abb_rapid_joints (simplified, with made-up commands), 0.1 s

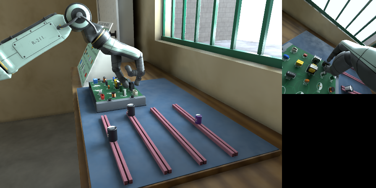R joints -17 11 106 -10 -73 15, 649 156 77, 13 3 -99, 99 3 13, 7, tips 19 38 148, 21 75 150, 8 53 87, -13 49 80. Torso joints 696. Base. Camera 551 -527 291, 18 92 -35, 98 -19 -2
MoveAbsJ [-17.0,10.9,105.8,-10.1,-73.1,14.8], v10, fine, tool0;
g_MoveTo 7.3;
Set_thumb [19.2,37.5,148.4];
Set_index [21.1,74.8,150.0];
Set_middle [7.9,53.2,87.5];
Set_ring [-13.3,48.8,79.7];
Set_torso [696.2];
Set_base [0.0,0.0,0.0];

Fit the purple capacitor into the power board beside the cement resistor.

MoveAbsJ [-16.9,12.0,106.9,-11.4,-75.5,16.1], v60, fine, tool0;
g_MoveTo 8.0;
Set_thumb [19.3,36.4,148.5];
Set_index [20.5,75.8,150.0];
Set_middle [7.4,53.2,88.7];
Set_ring [-13.3,48.8,79.8];
